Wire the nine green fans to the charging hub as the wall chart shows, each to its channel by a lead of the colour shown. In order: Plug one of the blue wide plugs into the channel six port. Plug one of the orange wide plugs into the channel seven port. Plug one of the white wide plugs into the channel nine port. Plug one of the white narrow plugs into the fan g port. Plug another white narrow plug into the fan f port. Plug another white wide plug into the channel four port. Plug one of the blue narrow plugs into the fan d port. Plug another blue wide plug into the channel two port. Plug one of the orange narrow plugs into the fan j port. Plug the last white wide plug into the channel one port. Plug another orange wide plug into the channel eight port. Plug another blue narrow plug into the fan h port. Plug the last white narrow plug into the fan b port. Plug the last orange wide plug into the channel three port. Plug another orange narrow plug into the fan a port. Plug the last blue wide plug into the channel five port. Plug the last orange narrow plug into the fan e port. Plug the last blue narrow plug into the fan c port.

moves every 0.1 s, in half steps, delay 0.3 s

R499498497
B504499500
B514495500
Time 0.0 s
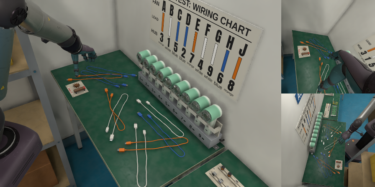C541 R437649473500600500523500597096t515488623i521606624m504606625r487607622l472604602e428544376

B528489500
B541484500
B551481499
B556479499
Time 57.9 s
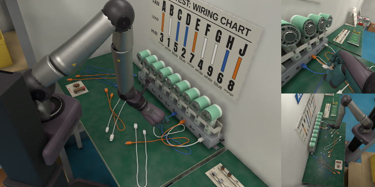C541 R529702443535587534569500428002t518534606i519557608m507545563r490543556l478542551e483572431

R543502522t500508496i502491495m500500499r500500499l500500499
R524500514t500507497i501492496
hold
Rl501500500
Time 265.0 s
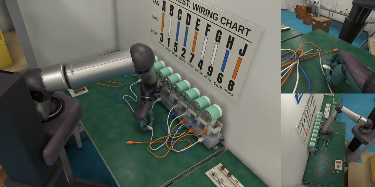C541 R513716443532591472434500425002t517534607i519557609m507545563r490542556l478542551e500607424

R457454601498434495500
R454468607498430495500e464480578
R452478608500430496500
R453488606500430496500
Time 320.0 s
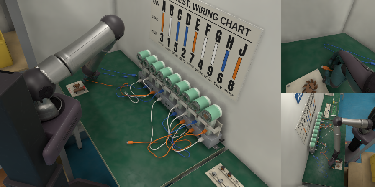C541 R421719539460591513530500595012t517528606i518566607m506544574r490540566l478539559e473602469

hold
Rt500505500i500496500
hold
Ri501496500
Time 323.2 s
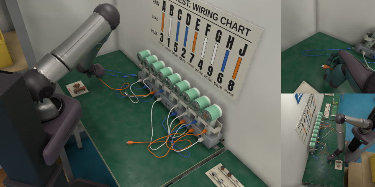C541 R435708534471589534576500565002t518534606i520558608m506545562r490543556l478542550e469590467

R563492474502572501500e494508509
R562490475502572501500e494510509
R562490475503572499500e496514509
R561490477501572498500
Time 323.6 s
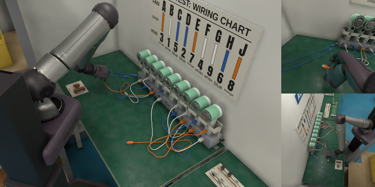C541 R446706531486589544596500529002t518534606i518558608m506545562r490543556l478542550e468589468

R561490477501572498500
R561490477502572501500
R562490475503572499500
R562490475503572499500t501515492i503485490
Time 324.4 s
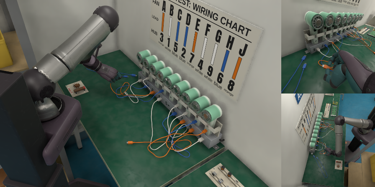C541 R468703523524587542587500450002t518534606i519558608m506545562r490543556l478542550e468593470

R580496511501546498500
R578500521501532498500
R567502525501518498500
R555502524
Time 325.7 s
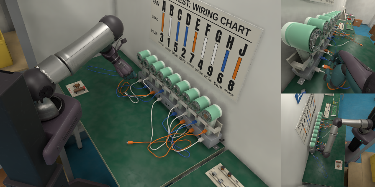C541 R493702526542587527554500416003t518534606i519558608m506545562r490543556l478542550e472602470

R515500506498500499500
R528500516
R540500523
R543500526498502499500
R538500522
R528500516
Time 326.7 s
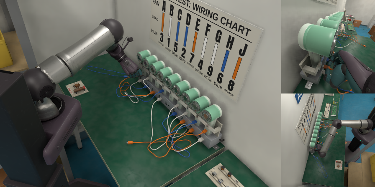C541 R501703531543587525553498415003t518534606i519558608m506545562r490543556l478542550e472606472

R504496502503506499500t501509496i502490494
R506496502502508501500t502510495i502489493
R506496502502508501500t502512494i502487492
R506494502500508500500t502514493i502486491
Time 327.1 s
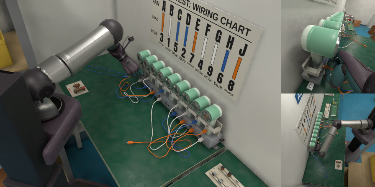C541 R502703532543587525552498415003t518534606i519558608m506545562r490543556l478542550e471607472

Rt503515492i503484490
Rt503516491i502484489
hold
hold
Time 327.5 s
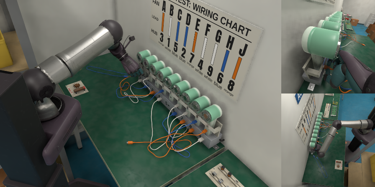C541 R502702532544587523548499412002t517534606i520558608m506545562r490543556l478542550e471608472

R506498500
R508498501
R509498504
R511498505
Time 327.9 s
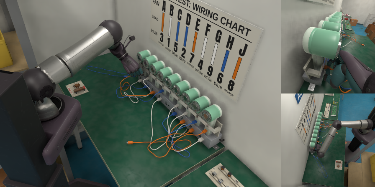C541 R503702532544587523548499412002t517534606i519557608m506545562r490543556l478542550e471608473

R513498505
R513496505
R514496508
hold
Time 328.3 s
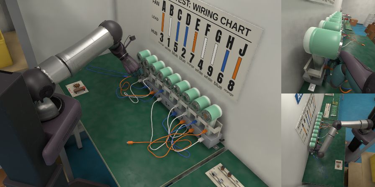C541 R503702533544587523548499412002t516534606i519558608m506545562r490543556l478542550e471609473

R511496505
R509496504
hold
hold
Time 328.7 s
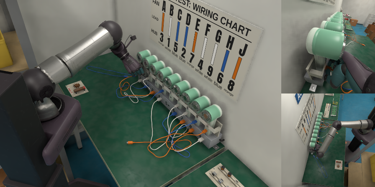C541 R504702533544587523548499412002t516534606i518558608m506545562r490543556l478542550e471609473

hold
hold
R501498498
R499498497
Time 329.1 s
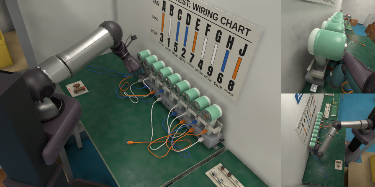C541 R505702534544587523548499412002t517534606i519558608m506545562r490543556l478542550e471609473

hold
hold
R499498497t504515492i503485490
Rt504510495i502489493
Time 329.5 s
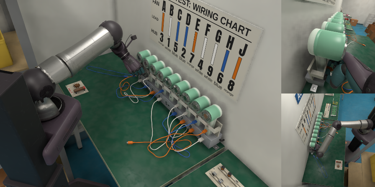C541 R505702534545587523548499412002t517534606i519558608m506545562r490543556l478542550e471609473

Rt503507497i501492496
hold
hold
hold
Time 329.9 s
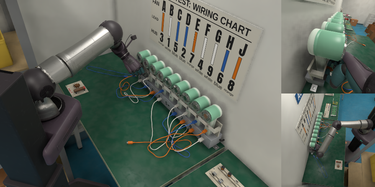C541 R504702534544587523548499412003t518534606i518557608m506545562r490543556l478542550e471609473

R499500497
R500500496
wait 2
Rt501509495i502492494
Rt501511494i502490493
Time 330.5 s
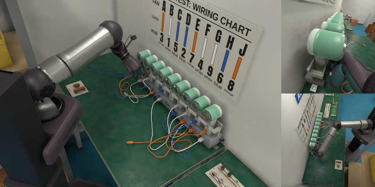C541 R504702533545587523548499412003t519533607i518557608m506545562r490543556l478542550e471609473

Rt501513493i502489492
Rt502515492i503487492
Rt501508496i502493496
Rt500499500i500499500
Rt500498500i500502500
Rt500496501i499504500
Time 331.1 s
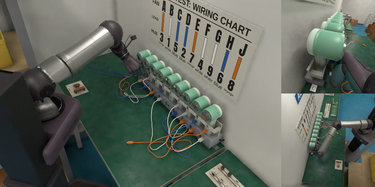C541 R504702533544587523548499412003t519533607i518557608m506545562r490543556l478542550e471609473

hold
Rt500498500
Rt499501499i499502500m500499504r500499502l500499501
Rt499502499i500502500m500499506r500498506l501498505
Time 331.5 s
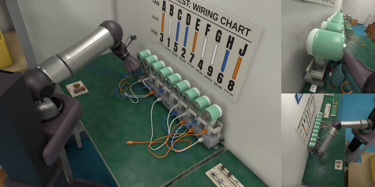C541 R504702533545587523548499412006t519531607i518558608m506545562r490543556l478542550e471609473

Rm500500507r500499504l500498504
Rt499501500m500500506r500497505l501498506
R497500497m500500505r500498504
R493504495502498501500l501500504
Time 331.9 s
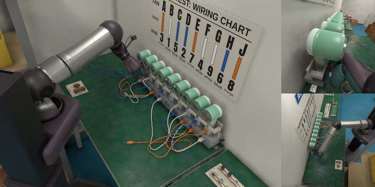C541 R504702533545587523548499412008t518530607i518562608m506544565r490542558l478541552e471609473

R490506494502494501500
R489508491r500501501
R489506491502494501500r500501501
hold
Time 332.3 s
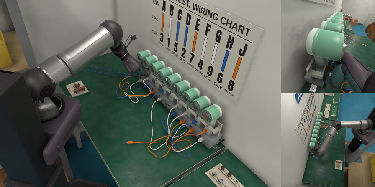C541 R504702533544587523548499412007t518531607i518563608m506544572r490539564l479539558e471609473

hold
hold
hold
R500498500500504500500
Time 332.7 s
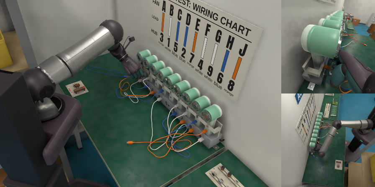C541 R502703532543587525551500414007t518531607i518563608m506544573r490540565l479540559e471608472

R500498500500506500500t500505500i500495500m500500502r500500501
R499498502500506500500
Rt500503500i500495500
R500498500500502500500t500498499i500499499
Rt501504496i502493496m500500499r500500499l500500499
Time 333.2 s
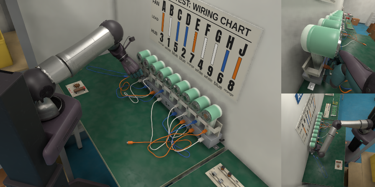C541 R502703532544587525549500413004t517533607i518560608m506544573r490540565l479540559e471608472

Rt502512493i503488492m500500497r500500497l500500497
Rt502517491i503484490
Rm500500497r500500497
R500498500500500500500t501516491i501484490m500500497r500500497l501501498
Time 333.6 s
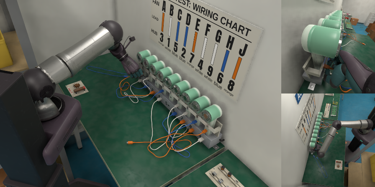C541 R502703533544587524548500412002t518534605i519558607m507544574r490540565l479540559e471609473

Ri502483490m500500497l501501498
Rt502516491m500500497r500500497l501501498
Rm500500497l500500498
Rm500500497r500501497l500500498
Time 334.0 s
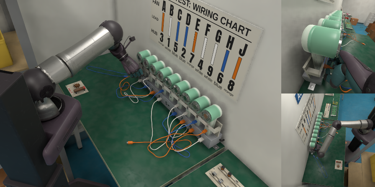C541 R502703533544587524548500412001t517535605i519558608m507544570r490540561l479540555e471609473

hold
Rm500500497l500501498
hold
R501498498m500501498r499501499
R503496499
R506496500
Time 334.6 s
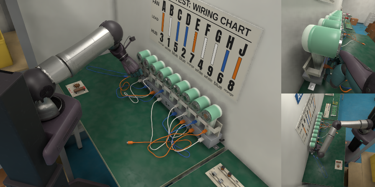C541 R502703533544587524548500412001t517535606i518558608m507544564r490541557l479541552e471609473

R508496501t503517491r500501499
R510496502
R511496505
R513496505
R513496505
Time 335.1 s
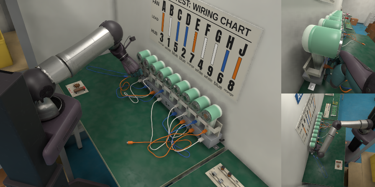C541 R503703533544587524548500412001t517536605i518558608m507545563r490542557l478542551e471609473

R513496505
hold
R511496505
hold
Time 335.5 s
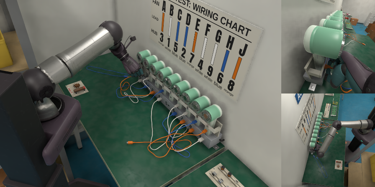C541 R503703533544587524548500412000t516536605i518558608m507545563r490542556l478542551e471609473

hold
R506496500
R501496498t504512493i503487492
Rt501504498i501495498
Rt500499500i500501500
Rt500496501i500503500
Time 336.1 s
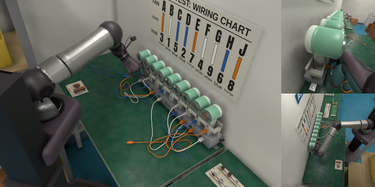C541 R504703533544587524548500412000t515536605i518558608m507545563r490542556l478542551e471609473

Rt500495502i499505500
Rt501492501i499509499m500499505r500500503l500499501
R500498496t501494500i499507499m500498507r500499504l500498505
Rt502497499m500498508r500498507l500499504
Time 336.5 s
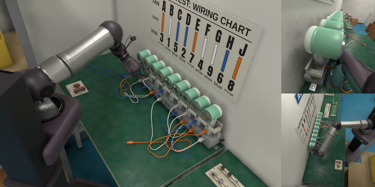C541 R504703533544587524548500412003t515534606i518560608m507545563r490542556l478542551e471609473

R497496497i500501500m500500506r500500504l500499503
R489484491i500499500m500501504r500501503l500500502
R473470482r500500502
R448458468r500500502l501500502
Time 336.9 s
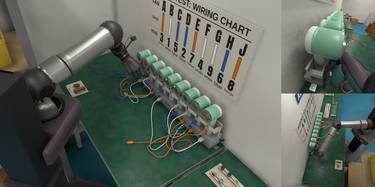C541 R504703533544587524548500412014t516527606i517568607m507543570r490541560l478540555e471609473

R424456463501502503500t499495500i499505500
R408468493504504506500m500500501r500499501l500500502
R402486534507508509500t500496500r500499501l500500502
R412512572510508513500i500501500
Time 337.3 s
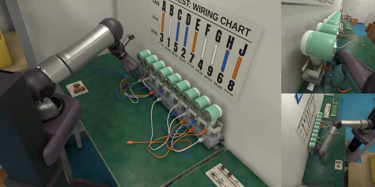C541 R500699531544587524548500412014t517527606i517567607m507544574r490541564l478540557e471605471

R429534594510510513500r500500501
R464556593508508512500r500500501
R495570587
R517572570
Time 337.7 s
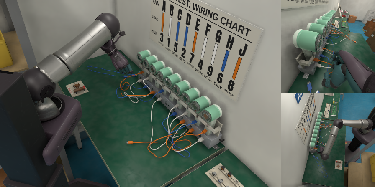C541 R485696534541588526545505411021t517522606i517572607m507544574r490540565l478540559e467602474

R526564554
R521542532
R514522514
hold
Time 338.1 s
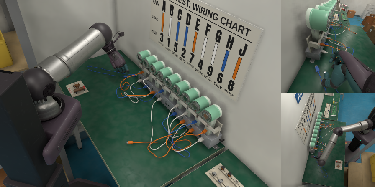C541 R482706549537589527541510409021t517522606i517572607m507544574r490540566l478540559e458617483

hold
hold
hold
R516510498
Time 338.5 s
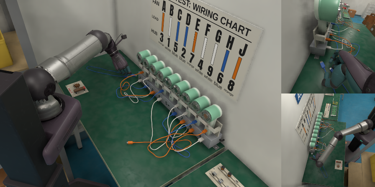C541 R484712553537589527541510409021t517522606i517572607m507544574r490540566l478540559e454625485

R532522496
R542534493
R542540493
R528540494502500501500
R515534495
